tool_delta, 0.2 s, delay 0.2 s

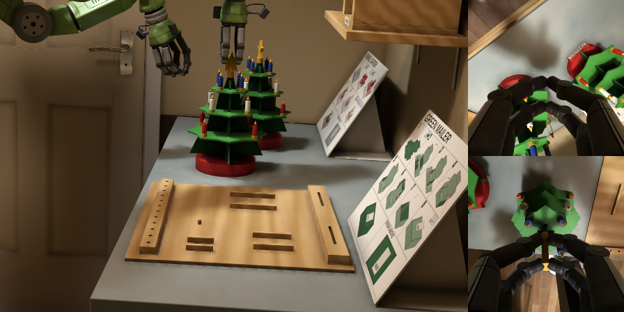R 9 285 1998, 0 100 0, 9 0 -100, 1, tips 19 -9 143, 18 8 143, -18 8 143, -18 -9 143. L -133 343 2125, 39 91 15, 52 -35 78, 0, tips 18 7 146, 18 -6 146, -18 -6 146, -18 7 146. Base. Camera 578, 1 26 97, 100 -6 0

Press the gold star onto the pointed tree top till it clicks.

R500500496500500500499t500526483i500463472m500462472r500538473 L500499499500500500500t500497499i500503498m500503499r500496499 B500500500
